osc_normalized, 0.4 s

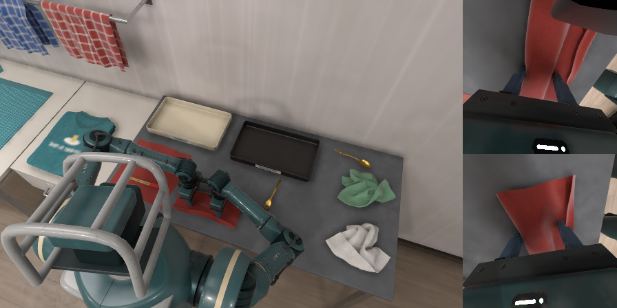R 381 -61 15, 0 -1 -100, -100 1 0, 68. L 384 63 16, 0 0 -100, -100 1 0, 57. Base. Camera -62 -287 1122, 52 21 -83, 34 -94 -3

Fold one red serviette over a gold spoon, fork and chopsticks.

[0.000, 0.000, 0.000, 0.000, 0.000, 0.000, -0.08, 0.000, 0.000, 0.000, 0.000, 0.000, 0.000, 0.10, 0.000, 0.000, 0.000]
